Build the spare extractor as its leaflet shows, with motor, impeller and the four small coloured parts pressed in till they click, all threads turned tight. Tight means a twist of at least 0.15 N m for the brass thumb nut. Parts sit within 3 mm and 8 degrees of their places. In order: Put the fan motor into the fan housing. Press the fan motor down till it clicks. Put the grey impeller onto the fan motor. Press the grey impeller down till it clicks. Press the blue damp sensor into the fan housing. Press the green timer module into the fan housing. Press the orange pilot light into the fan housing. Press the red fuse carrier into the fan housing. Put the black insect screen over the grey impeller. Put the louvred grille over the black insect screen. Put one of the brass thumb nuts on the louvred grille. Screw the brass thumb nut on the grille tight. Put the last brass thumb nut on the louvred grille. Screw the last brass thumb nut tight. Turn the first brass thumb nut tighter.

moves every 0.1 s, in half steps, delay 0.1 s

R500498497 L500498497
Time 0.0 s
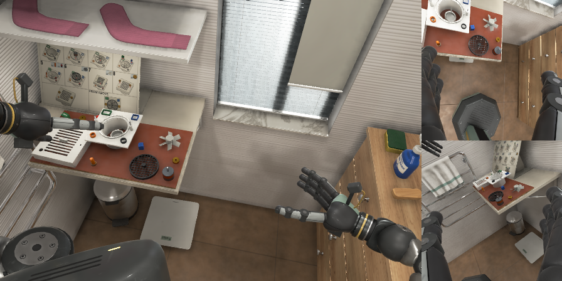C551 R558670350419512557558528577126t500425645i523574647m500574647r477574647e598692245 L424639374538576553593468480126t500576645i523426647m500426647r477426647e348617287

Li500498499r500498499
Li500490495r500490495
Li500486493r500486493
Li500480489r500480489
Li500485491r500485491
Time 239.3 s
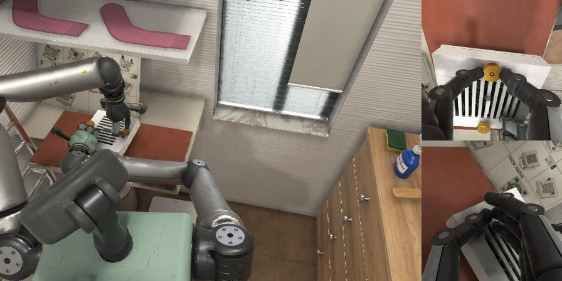C551 R401705427478544587560435548000t500493643i523500646m500506648r477505648e494716392 L433706430500600499472499404018t500519644i523406636m500483646r477406636e378621378

Rt500500501i500501500m500497498r500495498 L502498499500576500500i500507504r500507504
Rm500497499 L502498499500576500500i500507504r500507504e511486488
L502498499500576500500i500507504r500507504
L502498499500576500500i500507504r500507504
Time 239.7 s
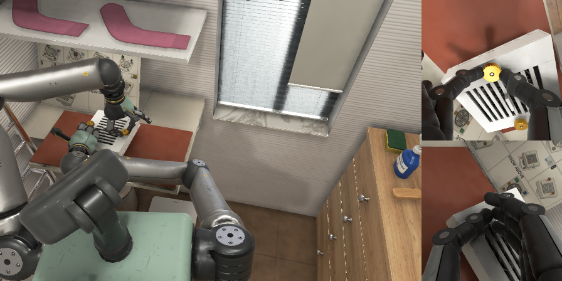C551 R401705427478544587560435548000t500493643i523500645m500507648r477506648e494715392 L433706430500600500424500435018t500519644i523415641m500483646r477414641e380618376

L502498499500574500500i500506503r500506503
L502498499501576502500e507496497
L502498499501576502500
L502498499498576501500e503502503
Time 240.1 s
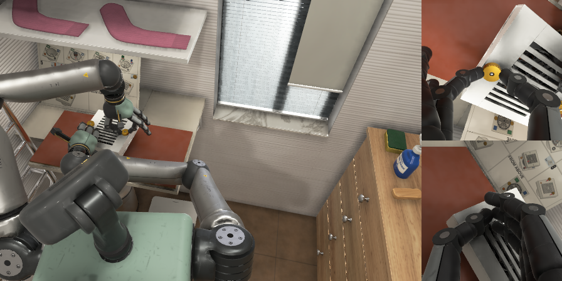C551 R401705427478544587560435548000t500493643i523501646m500507648r477506648e494716392 L433706430500600500401500486018t500519644i523421645m500483646r477421645e381616374

Rm500496498 L502498499498572501500
L500498500500556500500
L502498499500476500500e500504503
hold
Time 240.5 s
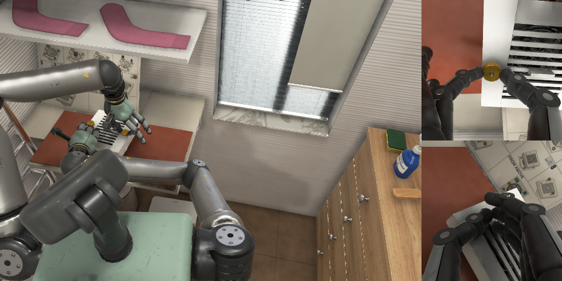C551 R401705427478544587560436548000t500493643i523501646m500507648r477506648e494716392 L433706430500600500403500526018t500518644i523422645m500483646r477421645e382616374

hold
hold
hold
L500498497501508502500t500474488m500538478r500501500
L500498497501516502500t500473487m500540476
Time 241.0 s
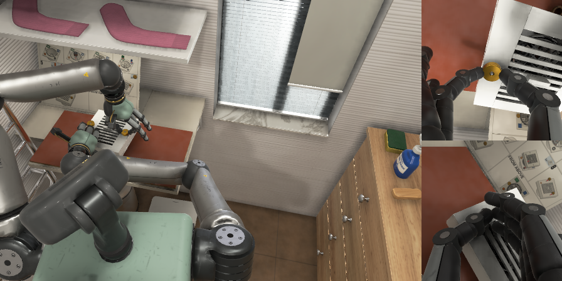C551 R401705427478544587560435548000t500493643i523501646m500507648r477506648e494716392 L433706430500600499401500510018t500519644i523422645m500483646r477421645e381617374

L502500499500518500500t500473486m500540475
L502500499500518500500m500541475
L502498499500520500500
L502498499500518500500
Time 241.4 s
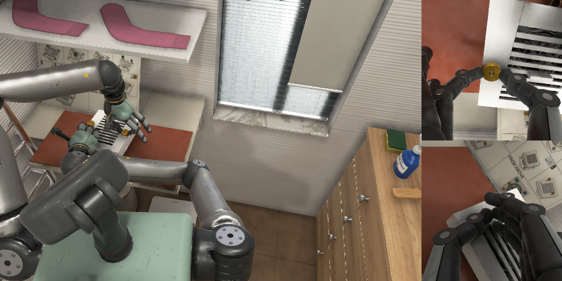C551 R401705427478544587560435548000t500493643i523501646m500507648r477506648e494716392 L433706430500600500403500523017t500518644i523422645m500483646r477422645e382616374

L502498499500512500500
hold
Rt500499500m500497499
hold
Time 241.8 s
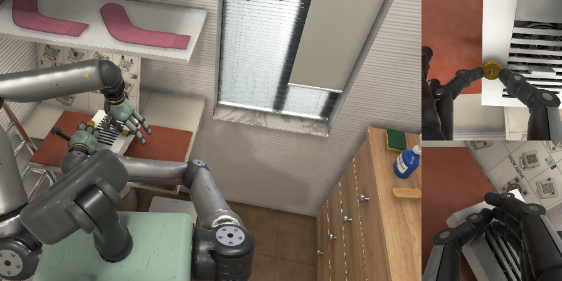C551 R401705427478544587560435548000t500493643i523501646m500507648r477506648e494716392 L433706430501600500405501531017t500518644i523422645m500483646r477422645e382616373

hold
L500498497501530502500t500475488m500539477e504502505
L500498497501560502500e502506509
L500500497498570501500t500477489m500537478
L499500498498572501500e504502505
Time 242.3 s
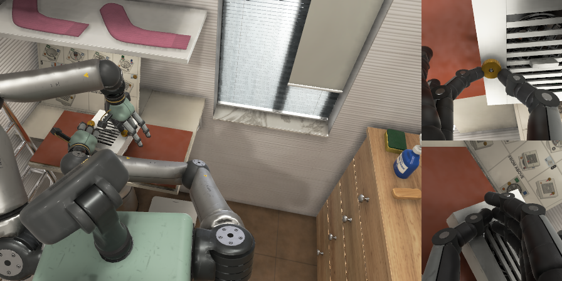C551 R401705427478544587560436548000t500492643i523501646m500507648r477506647e494716392 L433706430500600500414500552016t500516644i523422645m500483646r477422645e381616374

Rm500496498 L496500498501572502500t500483492m500529483
L500500500500572500500m500524486
Rt500502499i500499500m500495498r500495498 L502498499500568500500t500508505i500476484m500491506r500475484e504502502
Rm500496498 L502500499500544500500t500504504m500494505
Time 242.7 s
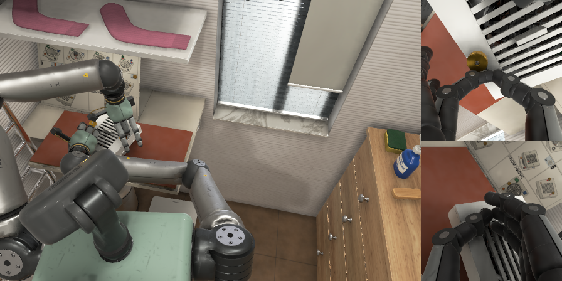C551 R401705427478544587560435548000t500493643i523501646m500506647r477505647e494715392 L433706430500600499453501588000t500508641i523422645m500497641r477422645e382615373

Rt500499500i500500501m500497499r500496499 Lt500502503m500496504
Rt500499500i500501500 L500498497500500500500t500498501m500499503
L500500497t500496501
Lt500496500m500501502
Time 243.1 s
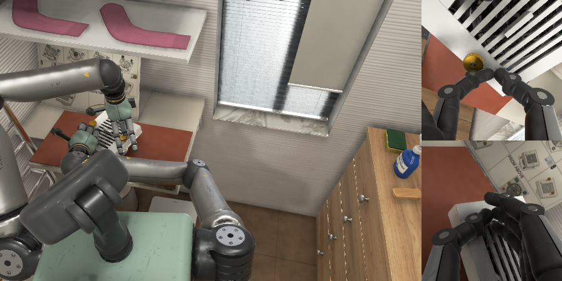C551 R401705427478544587560435548000t500493643i523501646m500507648r477505647e494716392 L433705430500600499471501596000t500512645i523399630m500495645r477398630e382616374

Lt500495500
Lt500493497i500500501m500507497r500501501
Rt500502499i500499500m500495498r500495498 L502500499500500500500t500486494i500504503m500517491r500506505
Lt500493497i500506505m500508496
Lt500496498i500506505m500504498r500506505
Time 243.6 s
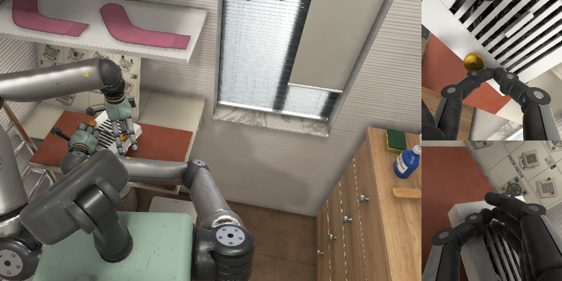C551 R401705427478544587560435548000t500493643i523501646m500507648r477505647e494716392 L433705430501600499471501596000t500509645i523398630m500496646r477399630e382616374

Rt500502500 Lt500497498i500506505m500503498r500506505
Li500506504r500506505
Rt500500501i500501500m500497499r500496499 Lt500499498i500504502m500501499r500504503
L500500497t500507500i500497498m500491501r500498498
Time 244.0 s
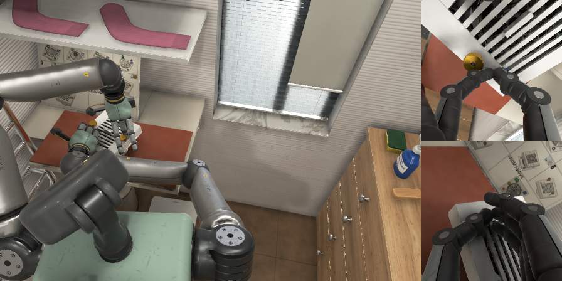C551 R401705427478544587560435548000t500493643i523500646m500507648r477505647e494716392 L433705430501600499471501596000t500510645i523406636m500496646r477406636e382616374

Rt500499500 L500500497500498500500t500515500i500492494m500481501r500492493
Lt500517500i500492494m500478501r500489491
Rt500501499i500499500m500495498r500495498 Li500493495m500478502r500489491
Rt500499500i500500501m500496498r500495498 Lm500481502
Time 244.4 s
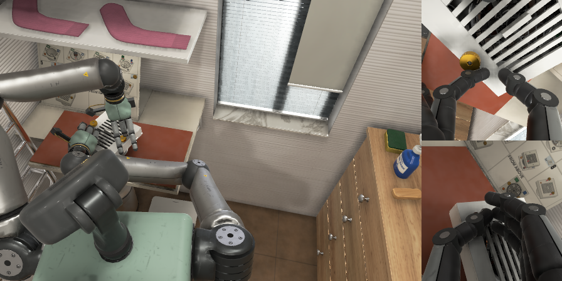C551 R401705427478544587560435548000t500493643i523501646m500507648r477505647e494716392 L433705430501600499470501595016t500520645i523402632m500486645r477405636e382616374

Lt500503500m500486501r500496496
Rr500495499 Lr500497497
hold
Lt500499500m500498500r500497498
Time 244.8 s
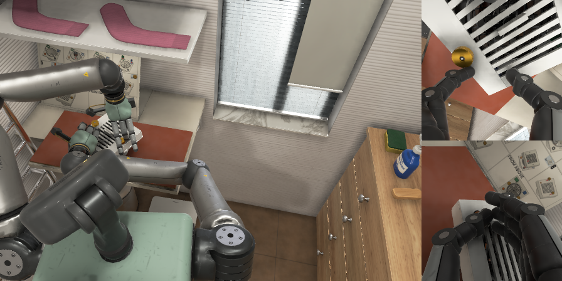C551 R401705427478544587560435548000t500493643i523501647m500507647r477505647e494716392 L433705430501600499470501595040t500527645i523397629m500470647r477400632e382616374

Lm500501500
Ri500500499 Lm500502500r500497497
L502494499m500503500r500499499
Rm500497499 L502488499m500504500r500499499
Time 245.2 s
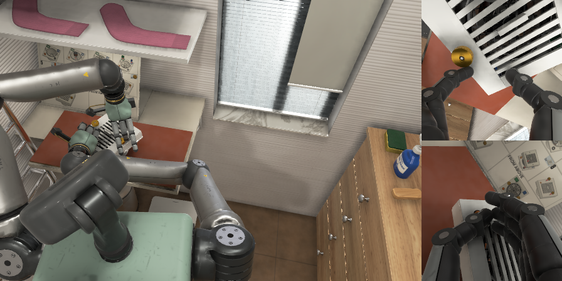C551 R401705427478544587560435548000t500493643i523501646m500507647r477505648e494716392 L433705430501600499470501595040t500527645i523397629m500469646r477398630e382616374

L502480499m500504500
L502476499m500504500
L502478499
hold
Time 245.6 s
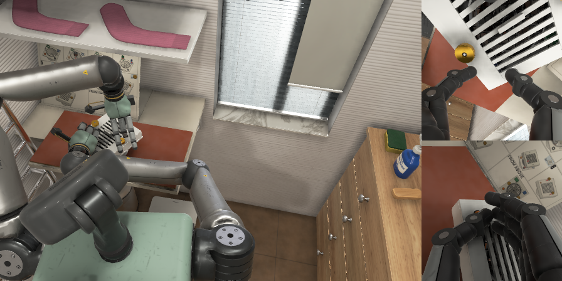C551 R401705427478544587560435548000t500493643i523501646m500507648r477505648e494716392 L433702430501600499470501596036t500527645i523397629m500473646r477397629e382614372

hold
hold
L500490497500468500500
L500482497500436500500
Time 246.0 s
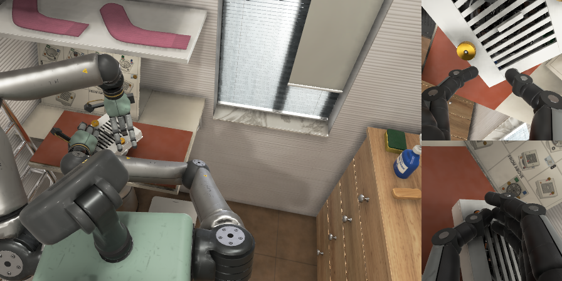C551 R401705427478544587560435548000t500493643i523501646m500507648r477505648e494716392 L433701430501600499470501596034t500527645i523397629m500475646r477397629e383614372

L499480496500424500500
L499484493500424500500
L500486490500422500500e498504504
L500490490498424501500e502496496
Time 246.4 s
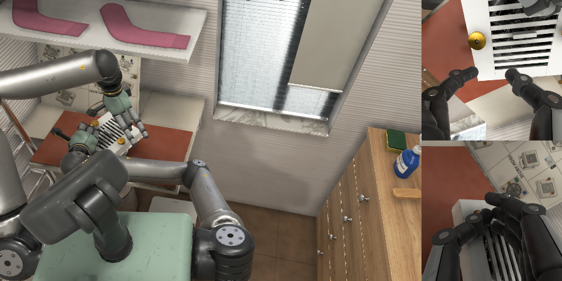C551 R401705427478544587560435548000t500493643i523501646m500507648r477505648e494716392 L433697429501600500426501567034t500527645i523397629m500475646r477397629e380616373

Rt500502500i500499500m500495498r500494498 L500494487498424501500e501496494
Rt500500501i500500501m500496498r500495498 L499500486500424500500e493500498
L499502486500424500500e493498495
Rm500496499 L497502487500424500500e492502499
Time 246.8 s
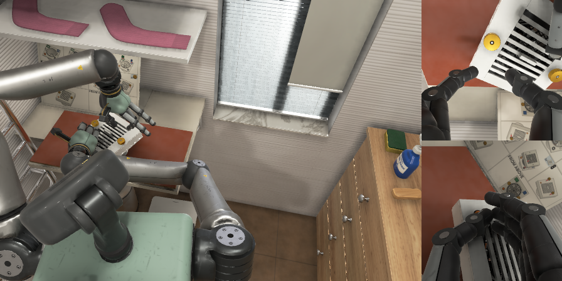C551 R401705427478544587560435548000t500493643i523501646m500507648r477505648e494716392 L432696427500600500401500515034t500527645i523397629m500475646r477397629e379615372

Rt500499500 L499504486501424502500e491504502
L498508488500424500500e493500498
Ri500500499 L498508488500424500500e491504502
L500506487500422500500e488510507
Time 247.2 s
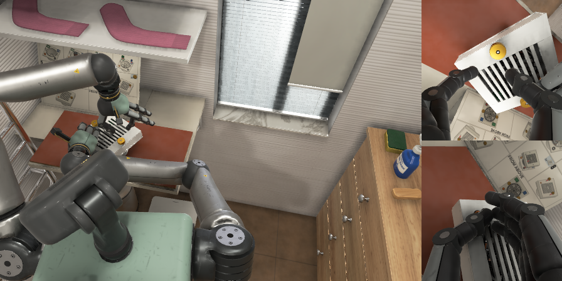C551 R401705427478544587560435548000t500493643i523501647m500507648r477505647e494716392 L432697424500600500409500459034t500527645i523397629m500475646r477397629e377615371

L500508487500424500500e492504499
L497510487500424500500e492504499
L499510486502422499500e485512507
L499512486502430499500e483516511
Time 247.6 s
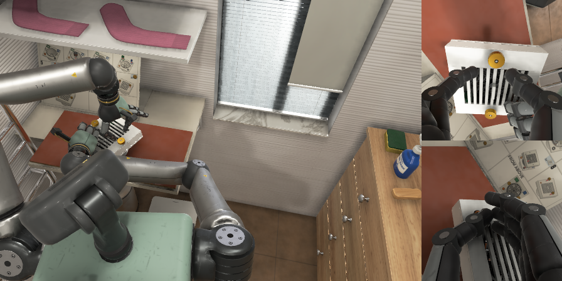C551 R401705427478544587560435548000t500493643i523501646m500507648r477505647e494716392 L431699422500600500447500415034t500527645i523397629m500475646r477397629e375616371

L500508490500456500500
hold
hold
hold
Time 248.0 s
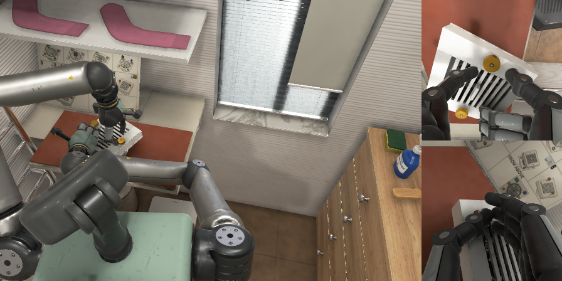C551 R401705427478544587560435548000t500493643i523501646m500507648r477505647e494716392 L431701420500600500478500402034t500527645i523397629m500475646r477397629e373618372

L502498499500500500500
L502500499
L503508497
L506516498
L504520499
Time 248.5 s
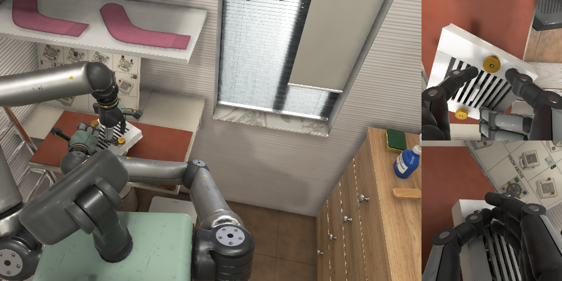C551 R401705427478544587560435548000t500493643i523501646m500507648r477505647e494716392 L431702420500600500478500402034t500527645i523397629m500475646r477397629e372618373

L503520500
L502512499
hold
hold
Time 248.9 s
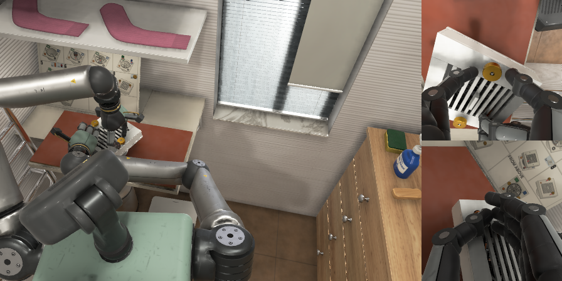C551 R401705427478544587560435548000t500493643i523501646m500507648r477505647e494716392 L431705420500600500478500402034t500527645i523397629m500475646r477397629e372620375

hold
Lt500497500m500503500
Lt500495500m500505500
L502500499500502500500
Lt500495500m500505500
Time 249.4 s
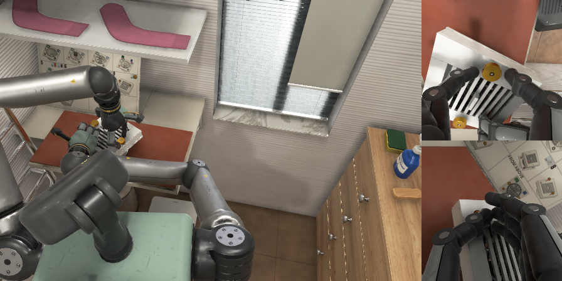C551 R401705427478544587560435548000t500493643i523501646m500507648r477505647e494716392 L431705420500600500478500402030t500525645i523397629m500477646r477397629e372620375

L502498499500502500500t500495500m500505500
L502498499t500495500
Lt500496499i500501501m500507498r500501501
L502500499500502500500t500485494i500505504m500523490r500505504
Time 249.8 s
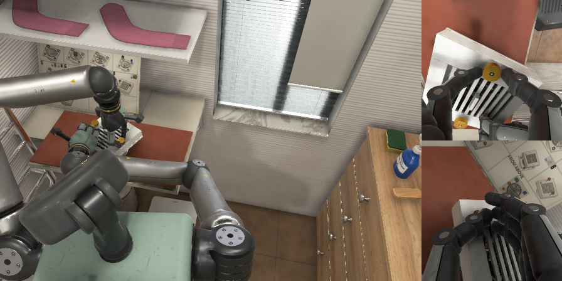C551 R401705427478544587560435548000t500493643i523501646m500507648r477505647e494716392 L431705420500600500477500403022t500521645i523397629m500481647r477397629e372620375

Lt500476488i500506505m500536479r500506505
L502498499500502500500t500472486i500506505m500540476r500506505
L502498499500506500500t500472486i500506505m500540476r500506505
L502498499500512500500i500506505r500506505
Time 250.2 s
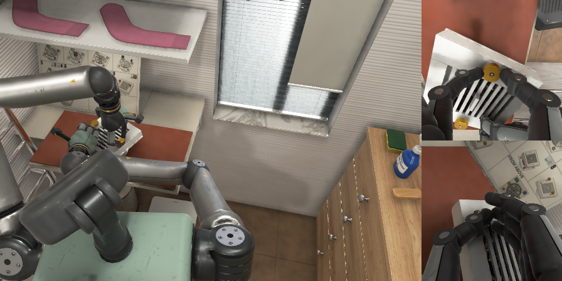C551 R401705427478544587560435548000t500493643i523501646m500507648r477505647e494716392 L431706420500600500476500403019t500519644i523402633m500483646r477402633e372620375

L502498499500514500500i500507505r500507505
L502498499500514500500i500507504r500507504
L500498497500514500500i500505503r500506504
L500498497501514502500i500506504r500507504
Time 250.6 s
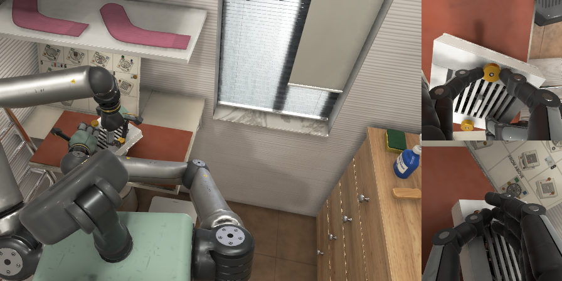C551 R401705427478544587560435548000t500493643i523501646m500507648r477505647e494716392 L431706420500600500466500406018t500518644i523410639m500483646r477410639e372620375

L502498499501510502500i500507504r500507504
Li500506503r500505502
Li500502501r500504502
Li500502501r500503501
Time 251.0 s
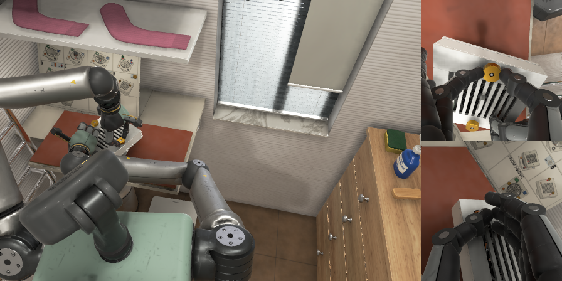C551 R401705427478544587560435548000t500493643i523501646m500507648r477505647e494716392 L431706420500600500460500408018t500518644i523418643m500483646r477418643e372620374

Li500503501r500504502
Li500502501
Li500502501
Li500502501
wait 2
L502496499
hold
L502496499
hold
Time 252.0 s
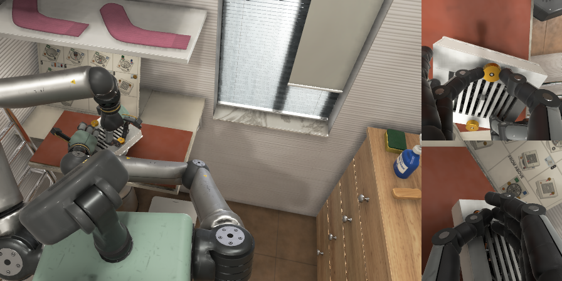C551 R401705427478544587560435548000t500493643i523501646m500507648r477505647e494716392 L431706420500600500460500408018t500518644i523422645m500483646r477422645e372620374

Rm500496498
hold
L502496499500504500500
L502496499500510500500
L502496499500516500500e505492496
L503498497500518500500
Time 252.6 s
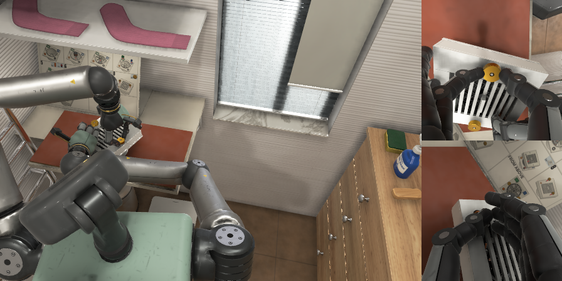C551 R401705427478544587560435548000t500493643i523501646m500506648r477505647e494716392 L431705420500600500456500410018t500518644i523422645m500483646r477422645e372620374

L503498497500514500500
hold
hold
hold
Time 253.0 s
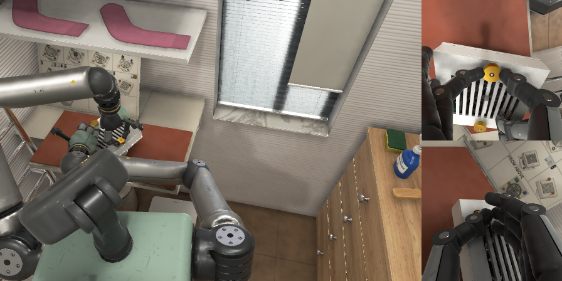C551 R401705427478544587560435548000t500493643i523501646m500506648r477505647e494715392 L431706420500600500449500414017t500519644i523422645m500484646r477422645e372619373

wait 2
L502496499500494500500
L503496500500488500500
L504498502500484500500
L503498503500480500500
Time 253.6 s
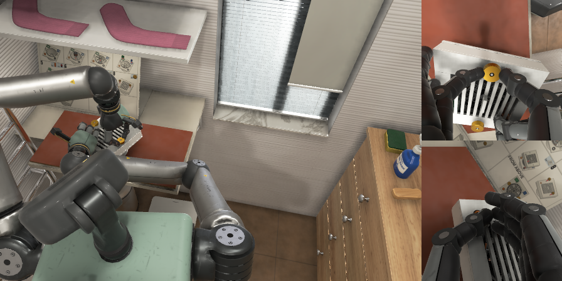C551 R401705427478544587560435548000t500493643i523501646m500506648r477505647e494715392 L431705420500600500454501411017t500519644i523422645m500484646r477422645e372619374

L503496507500482500500
L506496511500484500500
L506498513500484500500
L505498516500482500500
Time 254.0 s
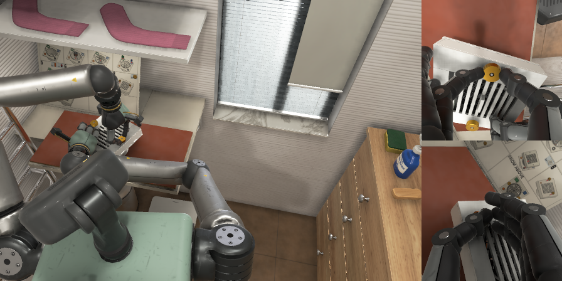C551 R401705427478544587560435548000t500493643i523501646m500506648r477506647e494715392 L432705422500600500467500406018t500519644i523422645m500483646r477422645e373620375

L504498517500478500500
L504498517500478500500
Rt500502499i500499500m500496498r500494498 L504498517500480500500e519500508
Rt500499500i500500501m500497498r500495498 L502498519500480500500
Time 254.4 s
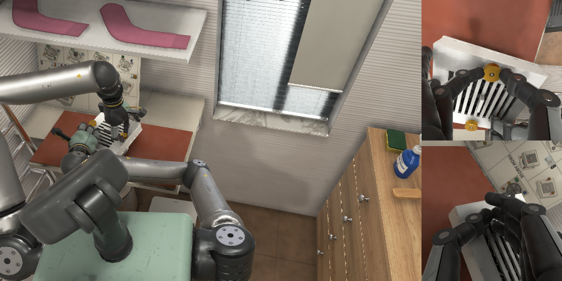C551 R402705427478544587560435548000t500493643i523501646m500506648r477506648e494715392 L433705426501600500482500402018t500519644i523422645m500483646r477422645e375621377

L501498517500482500500
Rm500497499 L502498512500484500500
R500506500t500501500i500499499m500496499r500493498 L501498507500488500500
L501498504500494500500
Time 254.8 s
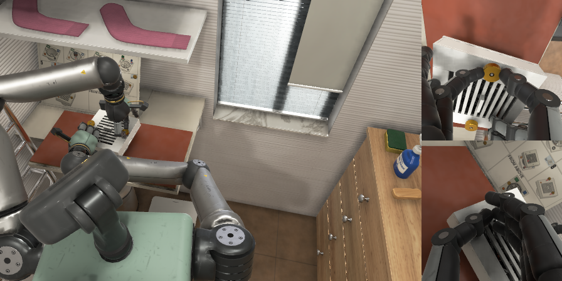C551 R402705427478544587560435548000t500493642i523501647m500507647r477507648e494716392 L433705430500600500495500400018t500519644i523422645m500483646r477422645e378621379

Rt500501500r500493497 L501498502500496500500
hold
hold
L500498500501506502500
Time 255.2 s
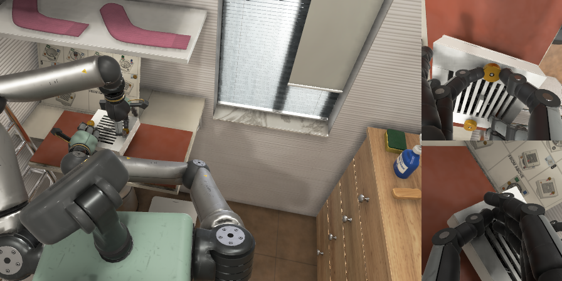C551 R402705427478544587560435548000t500494642i523500645m500507648r477507648e494716392 L433705430500600500499500400018t500519644i523422645m500483646r477422645e378622379

L500498500501512502500
L502498499500514500500
L502498499500514500500
L500498500500514500500
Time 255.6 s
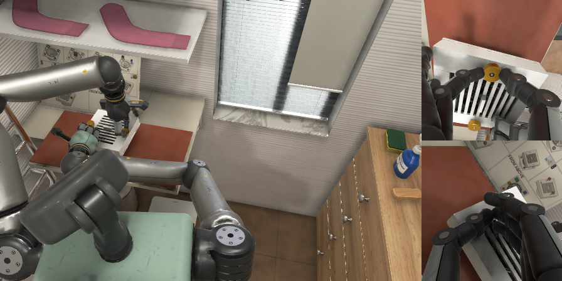C551 R401705427478544587560435548000t500494642i523500645m500507648r477507648e494716392 L433705430500600501492501400017t500519644i523422645m500484646r477422645e378621379

L502498499500514500500
hold
hold
L500498500
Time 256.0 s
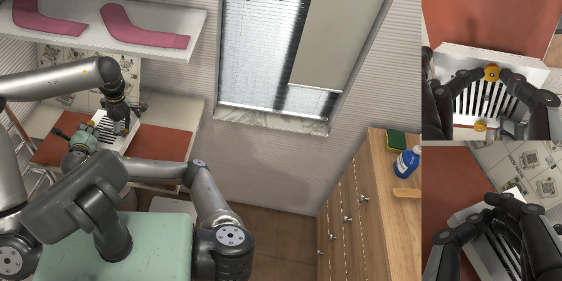C551 R401705427478544587559435548000t500494642i523500645m500507648r477507648e494716392 L433705430500600501484501401017t500519644i523422645m500484646r477422645e378621379

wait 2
Rt500498500i500502500m500498498r500494498 L502498499500490500500t500485494m500521491
R502502499t500490501i500510501m500506499r500503498 L502498499500480500500t500499500m500501500
R502500499t500482502i500519501m500516500r500513499 L500498500500486500500t500501500m500499500
R500494500t500480502i500520501m500517500r500514499
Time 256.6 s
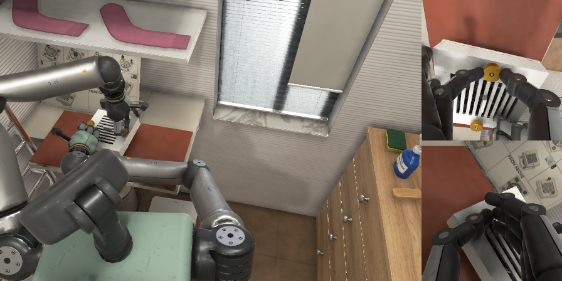C551 R402705427478544587559435548000t500493642i523502645m500508647r477508648e494716392 L433705430500600501492501400019t500519644i523422645m500483646r477422645e378622379

R499484496t500479503i500515501r500514500 L500498497t500500499
R498476488t500481503r500507500 L500496497t500501500m500500499
R497470474t500485503m500502500 L502480496t500505500i500498499m500496500r500498499
R497466461t500497501 L505464496t500510500i500487493m500490500r500487493e516482487
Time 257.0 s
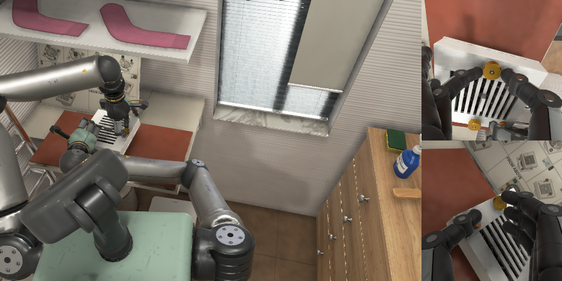C551 R401702426478544587560436548034t500473644i523522647m500524647r477522647e492714392 L433705431500600500494500400023t500521645i523422645m500481646r477422645e378621378

R497468451t500503500i500501500 L514462492t500508500i500485491m500491501r500483490e523480487
R497472448m500499500 L528466487500504500500i500485491r500483489e533476484
R498478453t500504500 L549466481500508500500i500488491r500487491e547472482
R499482460t500503500 L568460476500508500500i500490492r500490493e556474486
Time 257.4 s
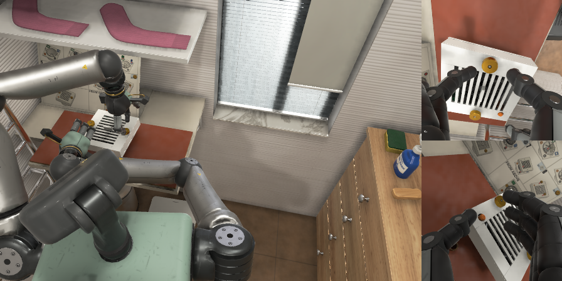C551 R400696417478544587560436548034t500472645i523523647m500524647r477523647e488712392 L435698430500600500492500400039t500529645i523409638m500473646r477408637e382617375

R500488474 L579460470500510500500i500493494r500494495e559480491
L576462470500510500500i500495496
L562468475500508500500r500498498
L543478483r500496496
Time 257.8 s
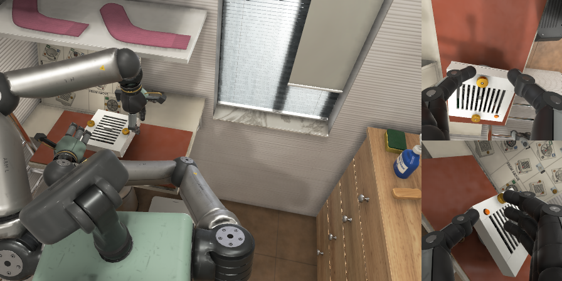C551 R399694412478544587560436548031t500475645i523523647m500524647r477523647e485710391 L451689424500600500485500401040t500530645i523399630m500472647r477400632e394612372

R500498497 L524488491r500496496
hold
hold
L500500497
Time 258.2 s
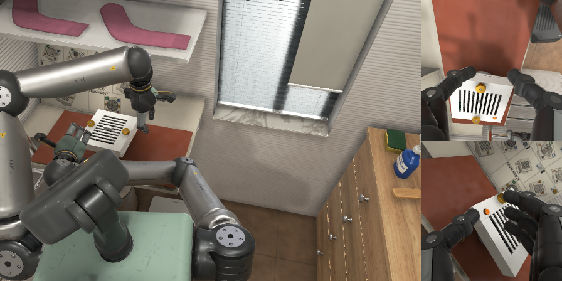C551 R399694412478544587560436548031t500475645i523523647m500524647r477523647e485710391 L456686422500600500484500401040t500530645i523397629m500472647r477400632e398611371

hold
hold
hold
hold
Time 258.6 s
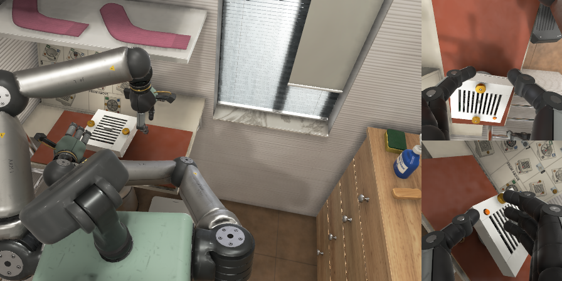C551 R399694412478544587560436548031t500475645i523523647m500524647r477523647e485710391 L456687422500600500484500401040t500530645i523397629m500472647r477401632e398611371

hold
hold
hold
hold
